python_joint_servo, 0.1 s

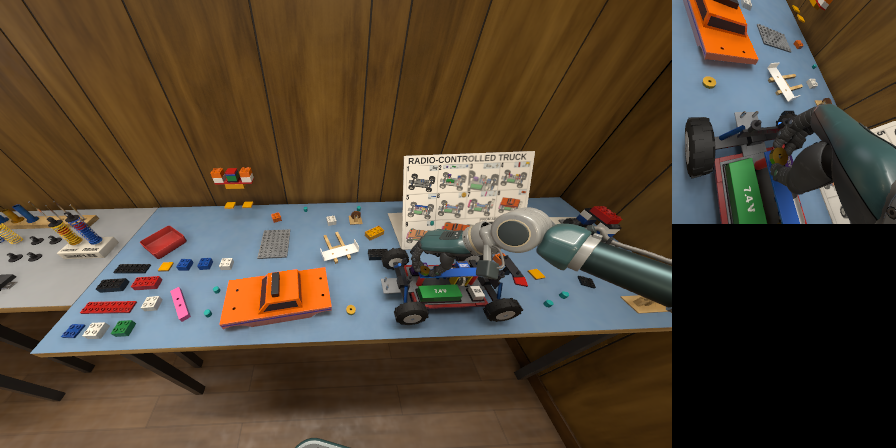R joints 96 61 -104 108 104 -44 -23, 510 -135 933, 2 3 -100, 45 89 3, 16, tips 14 31 124, 24 63 125, 6 62 125, -10 41 57, -22 41 51. Torso joints 665. Base. Camera 134 12 1393, 72 16 -67, 21 -98 0
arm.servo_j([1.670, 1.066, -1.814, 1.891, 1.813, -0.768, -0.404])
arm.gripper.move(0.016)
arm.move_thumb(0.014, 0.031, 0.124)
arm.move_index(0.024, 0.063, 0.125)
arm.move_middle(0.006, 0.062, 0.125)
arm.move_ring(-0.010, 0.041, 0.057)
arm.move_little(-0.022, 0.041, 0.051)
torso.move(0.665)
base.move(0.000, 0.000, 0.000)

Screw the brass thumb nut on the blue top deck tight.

arm.servo_j([1.756, 1.082, -1.918, 2.013, 1.449, -0.701, 0.185])
arm.gripper.move(0.001)
arm.move_thumb(0.017, 0.048, 0.119)
arm.move_index(0.023, 0.055, 0.123)
arm.move_middle(0.005, 0.056, 0.123)
arm.move_ring(-0.011, 0.042, 0.056)
torso.move(0.664)
